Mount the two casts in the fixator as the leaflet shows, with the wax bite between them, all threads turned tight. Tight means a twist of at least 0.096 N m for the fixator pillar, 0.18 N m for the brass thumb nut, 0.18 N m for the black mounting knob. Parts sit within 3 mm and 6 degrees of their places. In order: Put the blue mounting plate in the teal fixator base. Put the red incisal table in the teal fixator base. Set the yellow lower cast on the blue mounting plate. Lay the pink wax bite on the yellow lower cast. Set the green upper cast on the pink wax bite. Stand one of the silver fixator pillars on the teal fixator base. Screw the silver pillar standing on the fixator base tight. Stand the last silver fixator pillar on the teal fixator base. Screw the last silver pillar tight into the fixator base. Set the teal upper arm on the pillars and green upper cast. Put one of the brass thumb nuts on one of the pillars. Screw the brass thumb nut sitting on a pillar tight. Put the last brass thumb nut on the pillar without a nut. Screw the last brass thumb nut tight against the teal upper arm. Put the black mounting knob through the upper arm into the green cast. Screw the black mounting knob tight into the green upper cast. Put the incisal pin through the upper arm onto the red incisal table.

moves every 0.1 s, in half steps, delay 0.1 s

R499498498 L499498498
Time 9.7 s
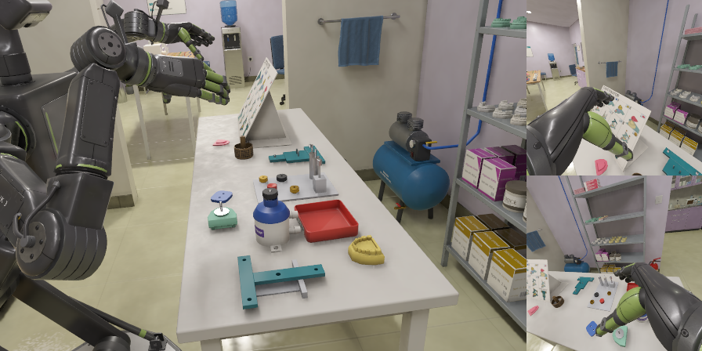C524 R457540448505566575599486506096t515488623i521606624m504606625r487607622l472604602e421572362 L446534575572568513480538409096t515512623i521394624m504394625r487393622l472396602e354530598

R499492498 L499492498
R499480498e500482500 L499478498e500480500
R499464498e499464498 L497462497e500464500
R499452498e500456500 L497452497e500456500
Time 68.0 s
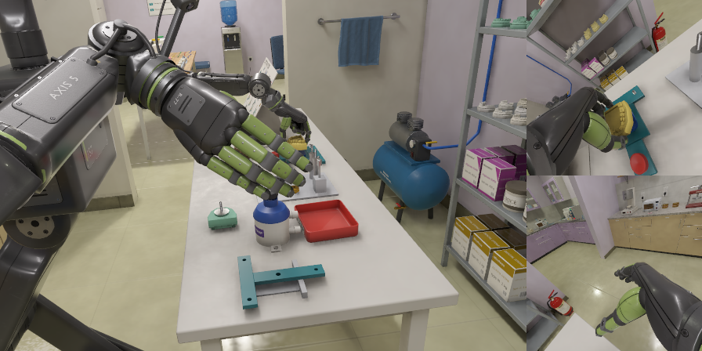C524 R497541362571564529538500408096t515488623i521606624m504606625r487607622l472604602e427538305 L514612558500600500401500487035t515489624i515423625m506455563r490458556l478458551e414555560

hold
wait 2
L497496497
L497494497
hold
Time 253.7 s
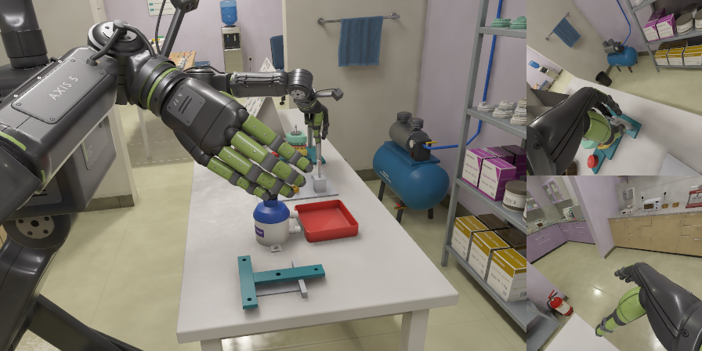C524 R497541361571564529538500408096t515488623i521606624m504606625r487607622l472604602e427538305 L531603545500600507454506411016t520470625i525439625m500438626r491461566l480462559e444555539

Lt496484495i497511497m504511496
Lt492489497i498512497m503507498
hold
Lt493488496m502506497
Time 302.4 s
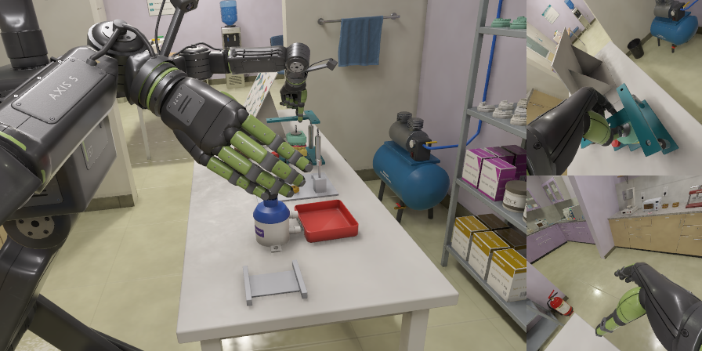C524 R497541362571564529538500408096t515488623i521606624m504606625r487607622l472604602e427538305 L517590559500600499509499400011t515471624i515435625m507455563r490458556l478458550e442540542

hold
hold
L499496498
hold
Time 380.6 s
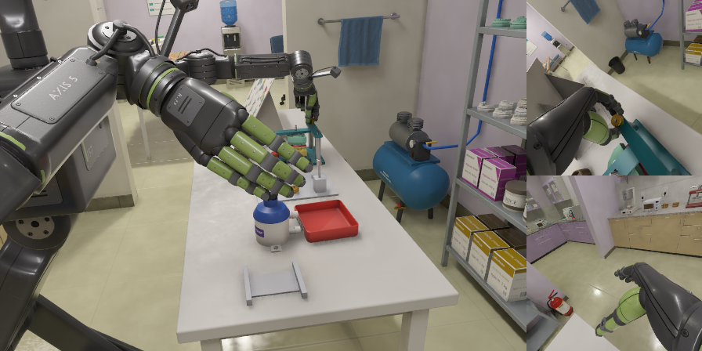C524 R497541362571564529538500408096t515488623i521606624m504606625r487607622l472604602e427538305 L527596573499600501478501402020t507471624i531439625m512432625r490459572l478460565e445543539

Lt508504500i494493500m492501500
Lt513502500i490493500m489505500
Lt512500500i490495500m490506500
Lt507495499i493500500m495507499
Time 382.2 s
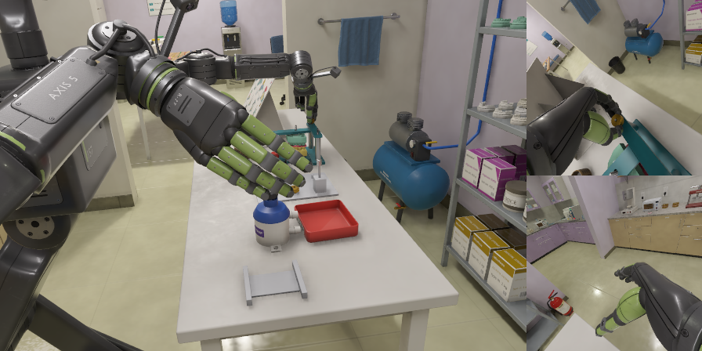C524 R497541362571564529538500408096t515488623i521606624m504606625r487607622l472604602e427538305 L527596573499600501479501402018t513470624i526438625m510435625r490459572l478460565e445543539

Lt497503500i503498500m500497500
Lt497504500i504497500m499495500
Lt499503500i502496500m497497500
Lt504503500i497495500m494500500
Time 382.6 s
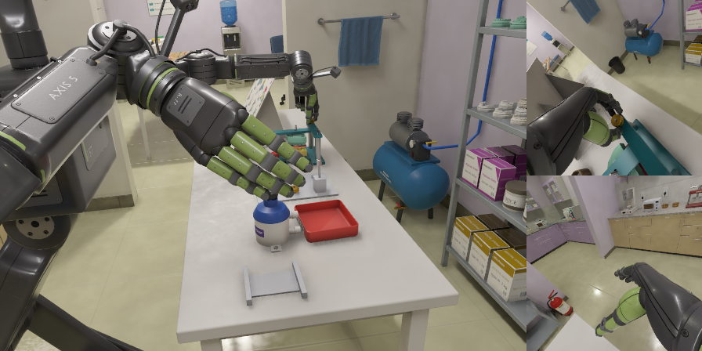C524 R497541362571564529538500408096t515488623i521606624m504606625r487607622l472604602e427538305 L528596573499600501479501402025t510473624i529436625m510431625r490459572l478460565e445543539

Lt509502500i493495500m492504500
Lt510500500i491496500m492506500
Lt507497500i493499500m495506500
Lt502491499i496505500m500507499
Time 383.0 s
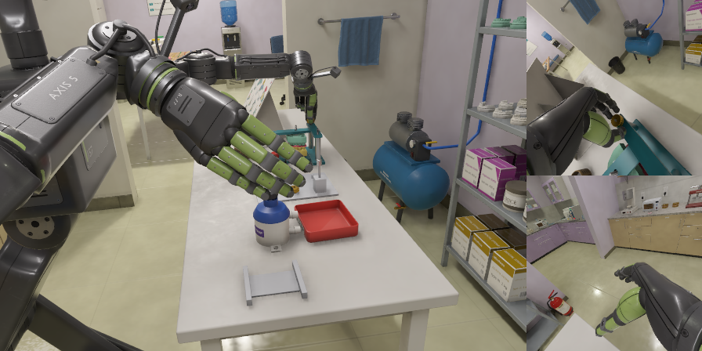C524 R497541362571564529538500408096t515488623i521606624m504606625r487607622l472604602e427538305 L527596573499600501478501402027t520475624i521430625m500435625r490459572l478460565e445543539

Lt499485497i498510499m503509498
Lt498483496i499512498m504509497
Lt494487496i500510497m503505498
Lt494487496
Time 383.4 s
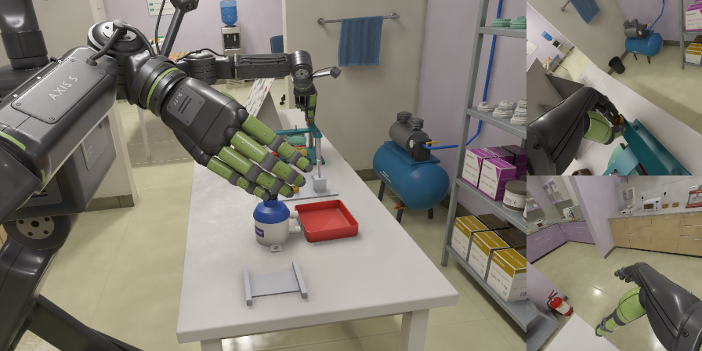C524 R497541362571564529538500408096t515488623i521606624m504606625r487607622l472604602e427538305 L527596573499600501478501402017t521469624i518435625m502440625r490459572l478460565e445543539

Li501510497m502504498
Li501509498
Li502510498
Lm502505498
Lt495486496i501510497
Lm502504498
Li500510497
Lt498502500i501498500m499498500
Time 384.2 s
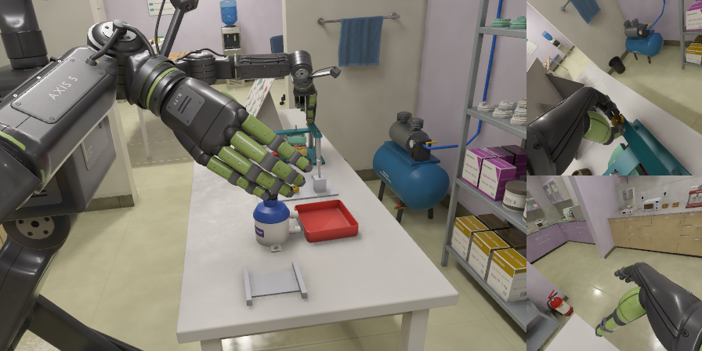C524 R497541362571564529538500408096t515488623i521606624m504606625r487607622l472604602e427538305 L527596573499600501479501402018t520470624i521435625m505438625r490459572l478460565e445543539

Lt499505500i502495500m497496500
Lm496497500
Lt501503500i500497500
Lt502501500i498498500m497501500
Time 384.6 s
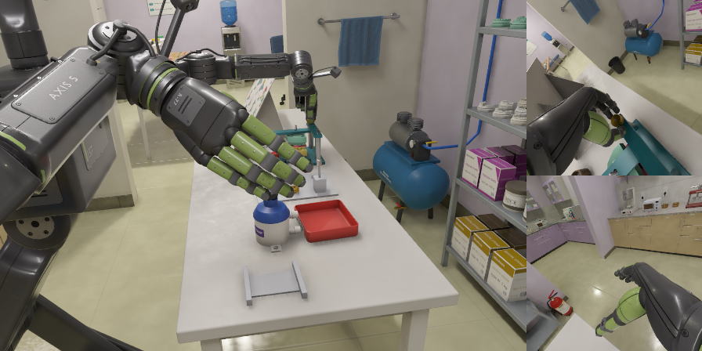C524 R497541362571564529538500408096t515488623i521606624m504606625r487607622l472604602e427538305 L528596573499600501478501402027t519474624i523431625m502435625r490459572l478460565e445543539

Lt503500500i497499500
Lt503498500m498502500
Lt501494499i498503499m501504499
Lt499487497i499509498m503507498
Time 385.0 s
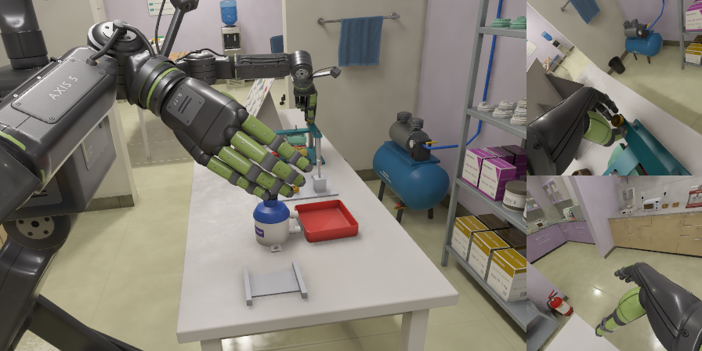C524 R497541362571564529538500408096t515488623i521606624m504606625r487607622l472604602e427538305 L528596573499600501478501402026t522474624i520430625m499436625r490459572l478460565e445543539

Lt497483496i499512498m504509497
Lt494487496i500511498m503506498
hold
Lm502505499
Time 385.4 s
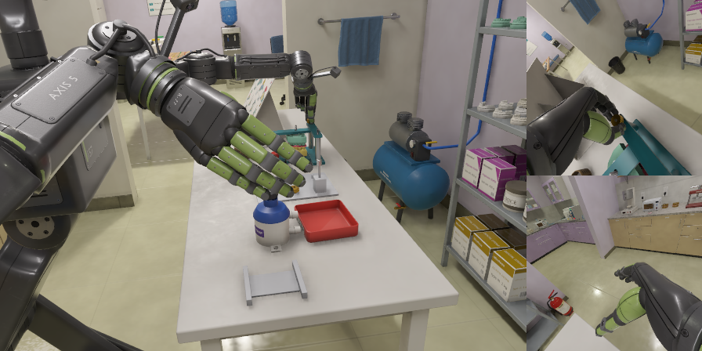C524 R497541362571564529538500408096t515488623i521606624m504606625r487607622l472604602e427538305 L527596573499600501478501402017t521469624i518435625m502439625r490459572l478460565e445543539

hold
Li501509498
hold
Lm502505498
Lt494486496
hold
Lt498486496i500508498m500506497
Lt498494498i501503499m499503498
Lt499503500i502496500m497498499
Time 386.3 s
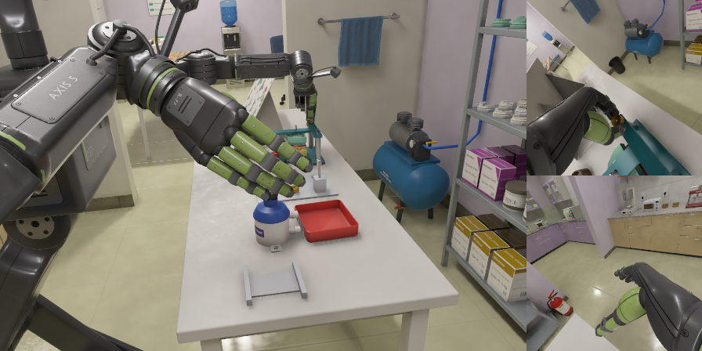C524 R497541362571564529538500408096t515488623i521606624m504606625r487607622l472604602e427538305 L527596573499600502479501402018t521469624i520435625m504438626r490459572l478460565e445543539

Lt499505500i502495500m497497500
Lt498505500i502496500m498496500
Lt497503500i503499500m501497500
Lt496502500i503501500m503497500
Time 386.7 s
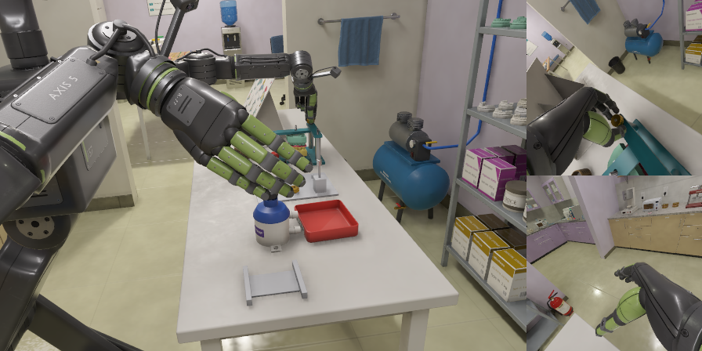C524 R497541362571564529538500408096t515488623i521606624m504606625r487607622l472604602e427538305 L527596573499600501478501402026t520474624i522431625m501436625r490459572l478460565e445543539

Lt496501500i503501500
Lt501500500i499500500m499500500
Lt499501500i499499500m502498500r500500496l500500497
Lm503497500r500501494l500500495
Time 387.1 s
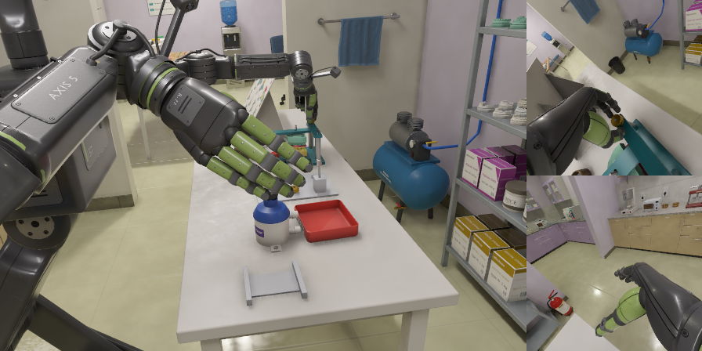C524 R497541362571564529538500408096t515488623i521606624m504606625r487607622l472604602e427538305 L527596573499600501478501402028t516475624i525431625m503433625r490459572l478460565e445543539

Lt498497500i500504500m503504500
L498498501m501504500
Li500504500m500505500
L498498501t500497500i500504500m500505500
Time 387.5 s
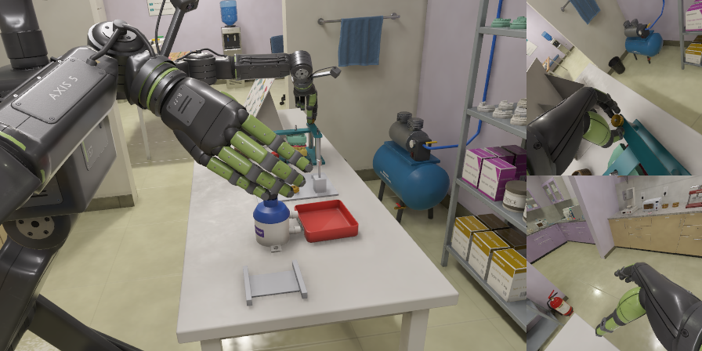C524 R497541362571564529538500408096t515488623i521606624m504606625r487607622l472604602e427538305 L528596573499600501478501402024t515473624i524434625m506435625r490460566l478460560e445543539

Li500504500
Lt500502500i500504500m501500500
Li500505500
Lt500496500i499501500m500503499
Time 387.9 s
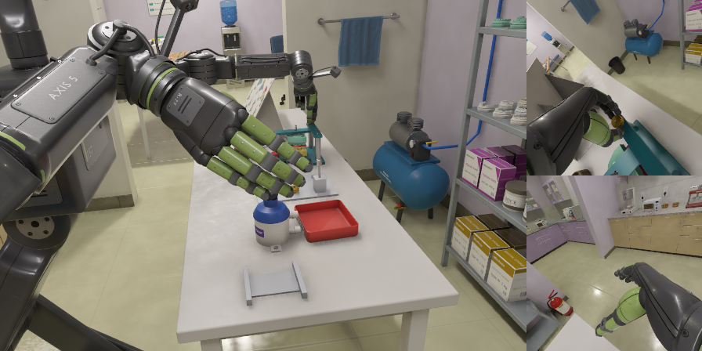C524 R497541362571564529538500408096t515488623i521606624m504606625r487607622l472604602e427538305 L528596574499600501478501402022t515474624i524438626m507437625r490460566l478460560e445543539

Lt501489498i499503498m499506498r500499498l501500498
Li499503498r500500497
Lt501489497i499505498m500506498r500500497l501500497
Lt501489497r500500497
Lr500500497l500500498
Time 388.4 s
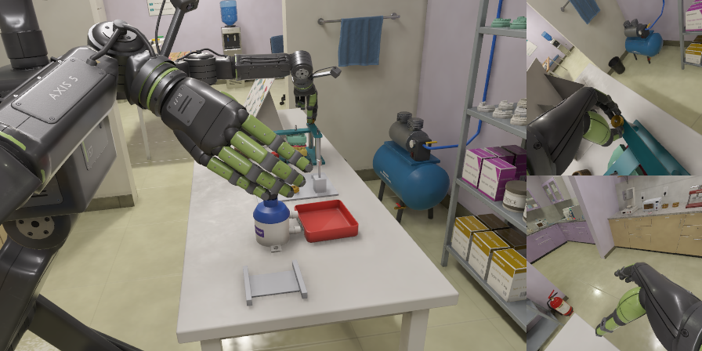C524 R497541362571564529538500408096t515488623i521606624m504606625r487607622l472604602e427538305 L528596574499600501478501402019t515472624i524438625m506438625r490460564l479460558e445543539

L497498500r500500497l500500498
Lr500500497l500500498
hold
Lt501488497i499506498m500507497r500499497l500499498
L497498500500506500500l500499498
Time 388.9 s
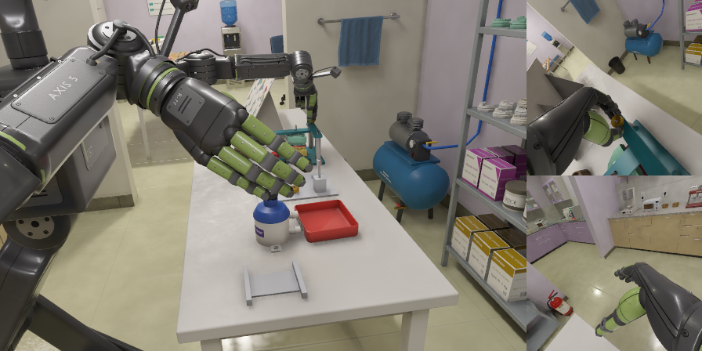C524 R497541362571564529538500408096t515488623i521606624m504606625r487607622l472604602e427538305 L528596574499600501478501402018t515472624i524438625m506438625r490460559l479460554e445543539

L497498500500512500500l500499498
L497498500500516500500m499507497r499499499l500499498
L497498500499516498500
L497498500499516498500
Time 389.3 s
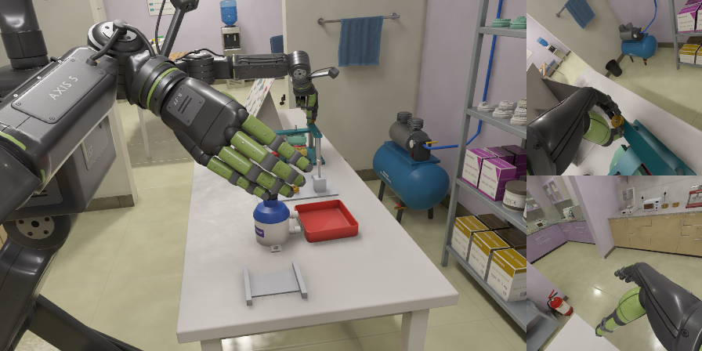C524 R497541362571564529538500408096t515488623i521606624m504606625r487607622l472604602e427538305 L528596574499600502471501404018t516472624i524439625m506439625r490459557l478459552e443544541

L497496500500516500500t499485496i499507498m500507497r500498499
L497496500500512500500t498483495i499508498m500508497
Lt498481494i499509497
hold
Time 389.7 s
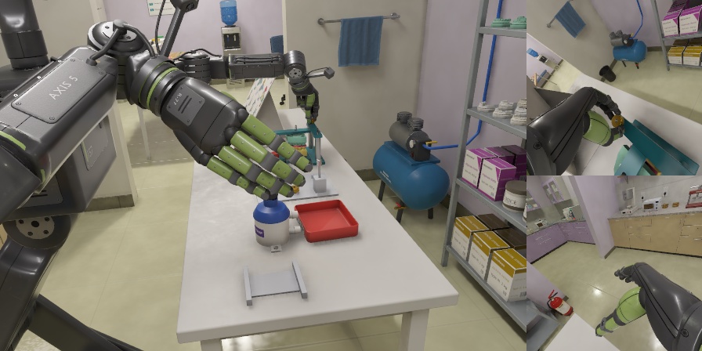C524 R497541362571564529538500408096t515488623i521606624m504606625r487607622l472604602e427538305 L527596574499600501461501408018t517472624i524438625m506439625r490457556l478458551e440544544

L499498498t497482494m500509496
Lt497479493i498510497m500510496
L499498498500506500500t499470488i497515495m499514493
L497496500500514500500t499469487m499515493
L497496500500516500500t499468487i498517494m500516493
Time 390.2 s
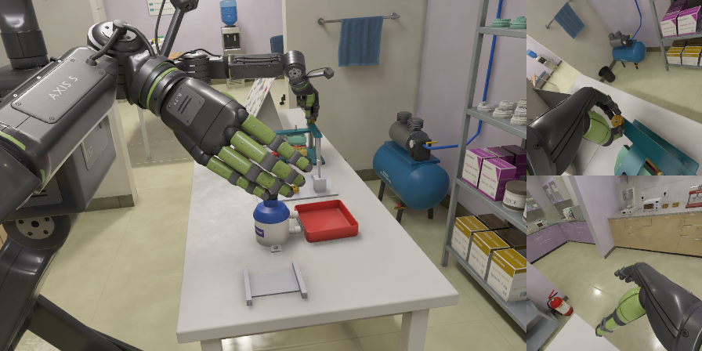C524 R497541362571564529538500408096t515488623i521606624m504606625r487607622l472604602e427538305 L528596573499600501459501409017t517471624i523438625m506439625r490457556l478458551e440544544

L497496500502516499500
hold
L499498498500504500500
hold
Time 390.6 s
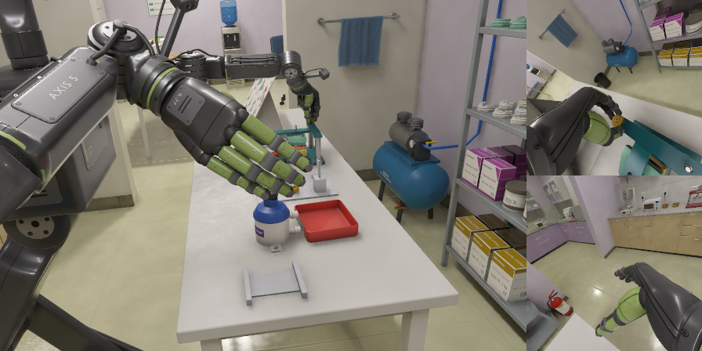C524 R496541362571564529538500408096t515488623i521606624m504606625r487607622l472604602e427538305 L527596574500600502450501413017t517471624i525439625m507440625r490457556l478458551e438544547

hold
Lt498467486i496515494m498516492
hold
L499498498500508500500
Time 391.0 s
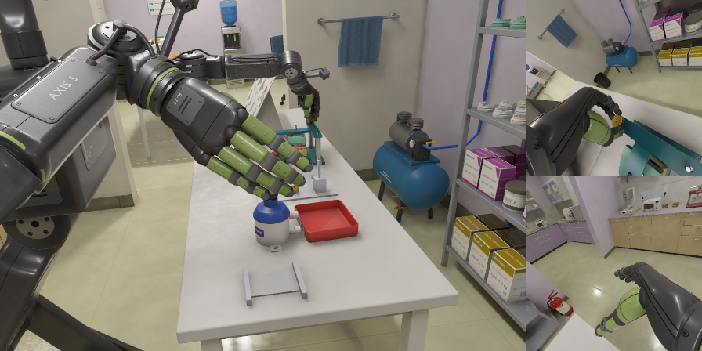C524 R497541362571564529538500408096t515488623i521606624m504606625r487607622l472604602e427538305 L527596574500600501450501413017t516471624i525439625m507440625r490457556l478458551e438544547

L497498500500514500500
L497498500500516500500
L497498500500516500500
hold
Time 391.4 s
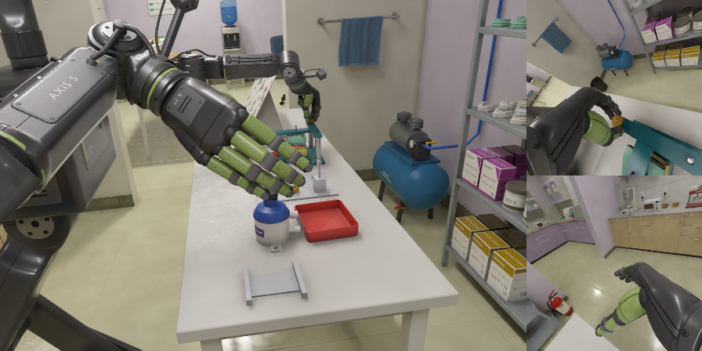C524 R497541362571564529538500408096t515488623i521606624m504606625r487607622l472604602e427538305 L527596574499600501442501418017t516471624i524439625m507440625r490457556l478458551e436544548

L497496500500504500500
hold
hold
L497498500500506500500
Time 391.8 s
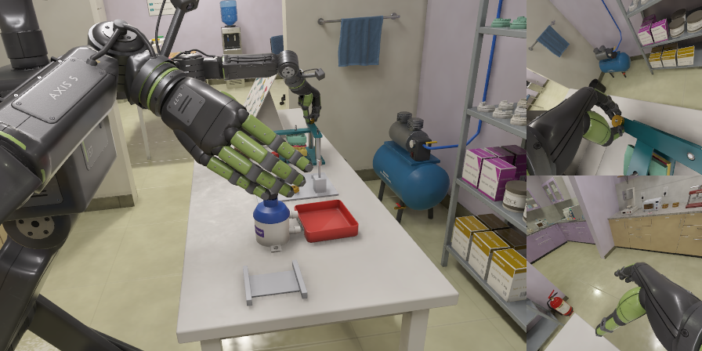C524 R497541362571564529538500408096t515488623i521606624m504606625r487607622l472604602e427538305 L527596574499600501440501420017t516471624i524439625m507440625r490457556l478458551e436544549

L497498500500512500500
L497496500500514500500
L499496498499512498500t497467485
hold
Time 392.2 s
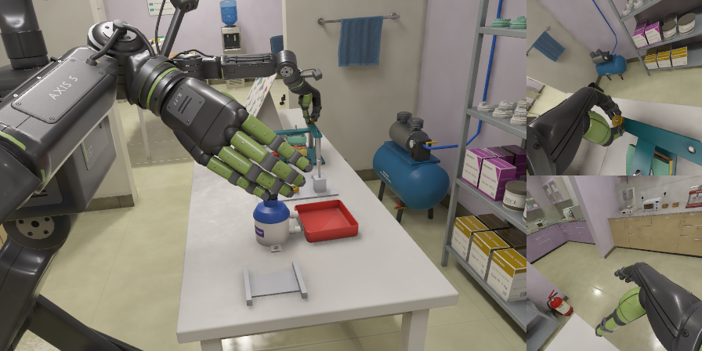C524 R497541362571564529538500408096t515488623i521606624m504606625r487607622l472604602e427538305 L527596574499600501434500425017t517471624i524439625m507440625r490457556l478458551e434545550

hold
L499498498500502500500
hold
L497496500500506500500
L497496500500514500500
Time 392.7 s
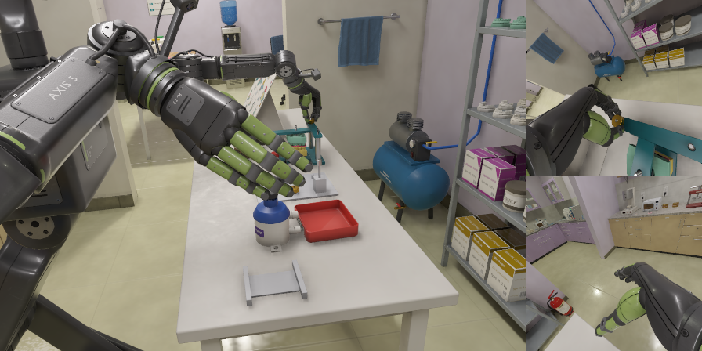C524 R497541362571564529538500408096t515488623i521606624m504606625r487607622l472604602e427538305 L527596574499600501433500426017t517471624i524439625m507439625r490457556l478458551e434545550

L497496500500516500500
hold
hold
Lt495467485m498517491
